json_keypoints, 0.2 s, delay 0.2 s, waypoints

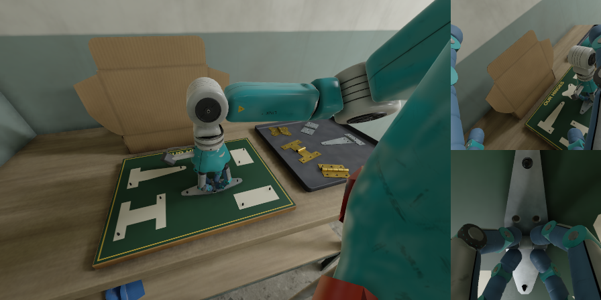R 346 -242 36, 0 -1 -100, 27 -96 1, 16, tips 0 -14 121, 15 0 122, 0 15 122, -15 0 121. L 378 84 460, 30 -94 -17, -86 -35 36, 126, tips 0 73 123, 73 0 123, 0 -73 123, -73 0 123. Base. Head -47 38. Camera 135 -63 360, 54 -57 -62, -73 -68 0
{"right": {"points": [346.2, -241.5, 156.3, 341.4, -225.2, 36.2, 351.1, -259.7, 36.5], "thumb": [0.0, -14.5, 121.4], "index": [14.7, 0.0, 121.6], "middle": [0.0, 14.8, 121.7], "ring": [-14.5, 0.0, 121.3]}, "left": {"points": [341.9, 196.0, 479.9, 315.4, 58.2, 486.3, 441.6, 108.8, 433.0], "thumb": [0.0, 72.7, 123.1], "index": [72.8, 0.0, 123.1], "middle": [0.0, -72.8, 123.1], "ring": [-72.8, 0.0, 123.1]}, "base": [0.0, 0.0, 0.000], "head": [-0.818, 0.666]}

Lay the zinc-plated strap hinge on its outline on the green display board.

{"right": {"points": [346.8, -241.1, 166.3, 338.2, -214.8, 46.0, 354.3, -270.1, 46.6], "thumb": [0.0, -25.5, 123.9], "index": [24.5, 0.0, 123.8], "middle": [0.0, 24.6, 123.9], "ring": [-24.3, 0.0, 123.6]}, "left": {"points": [341.5, 195.4, 480.7, 314.9, 57.6, 487.0, 441.2, 108.3, 433.8]}, "base": [-0.4, 0.0, 0.001]}
